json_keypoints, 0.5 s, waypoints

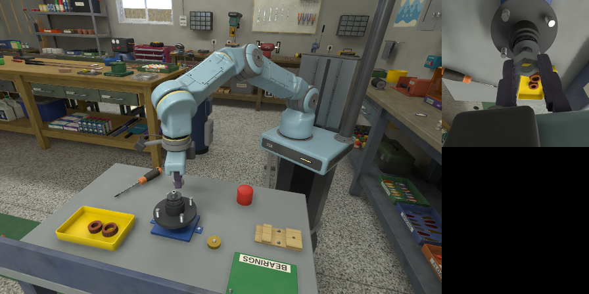R 747 47 158, 0 1 -100, 62 78 1, 24. Camera 1024 470 505, -63 -63 -46, -72 70 3
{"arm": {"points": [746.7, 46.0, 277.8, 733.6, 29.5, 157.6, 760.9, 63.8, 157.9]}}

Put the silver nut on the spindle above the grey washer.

{"arm": {"points": [758.5, 38.8, 265.7, 753.7, 30.8, 145.7, 764.6, 47.5, 145.8]}}
